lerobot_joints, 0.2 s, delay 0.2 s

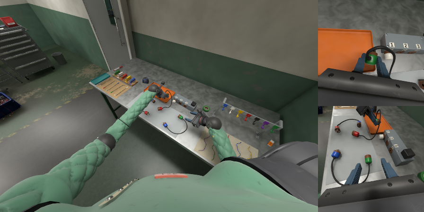R joints -24 18 12 131 -138 57 -42, 538 -343 909, 74 32 -59, 54 -80 26, 57. L joints 36 4 -49 79 -138 59 -17, 828 -235 875, 31 -61 -73, -89 -46 0, 30. Torso joints 845. Camera 134 -20 1599, 62 -13 -77, -20 -98 0
{"right_j1.pos": -24.3, "right_j2.pos": 17.8, "right_j3.pos": 12.4, "right_j4.pos": 130.9, "right_j5.pos": -138.2, "right_j6.pos": 57.1, "right_j7.pos": -41.9, "right_grip.pos": 52, "left_j1.pos": 36.4, "left_j2.pos": 3.9, "left_j3.pos": -49.5, "left_j4.pos": 78.7, "left_j5.pos": -138.5, "left_j6.pos": 58.7, "left_j7.pos": -17.1, "left_grip.pos": 28, "t1.pos": 845.0}

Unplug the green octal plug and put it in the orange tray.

{"right_j1.pos": -24.4, "right_j2.pos": 17.9, "right_j3.pos": 12.7, "right_j4.pos": 131.0, "right_j5.pos": -137.9, "right_j6.pos": 57.2, "right_j7.pos": -41.9, "right_grip.pos": 52, "left_j1.pos": 34.6, "left_j2.pos": 0.1, "left_j3.pos": -46.9, "left_j4.pos": 74.2, "left_j5.pos": -155.5, "left_j6.pos": 55.1, "left_j7.pos": 0.2, "left_grip.pos": 0, "t1.pos": 845.0}
